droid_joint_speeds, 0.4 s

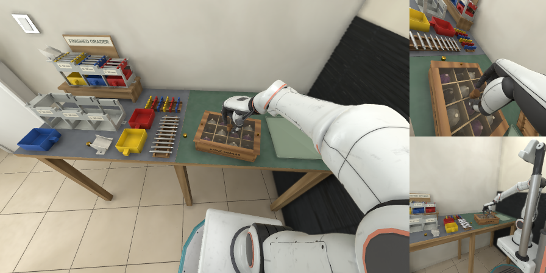R joints -3 -12 129 32 41 -76, 517 131 101, 8 4 -100, 77 63 9, 23, tips 21 35 177, 21 98 178, 9 62 97, -15 58 85, -31 57 77. Torso joints 373. Base. Camera 16 169 614, 63 10 -77, 16 -99 0

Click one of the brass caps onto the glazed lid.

[-0.02, -0.05, -0.06, -0.15, 0.08, 0.16, 0.83, 0.000, 0.000, 0.000, 0.000, 0.000, 0.000, 0.001, -0.004, 0.006, 0.000, 0.000, 0.007, 0.000, 0.001, 0.002, 0.000, 0.000, 0.000, 0.000]
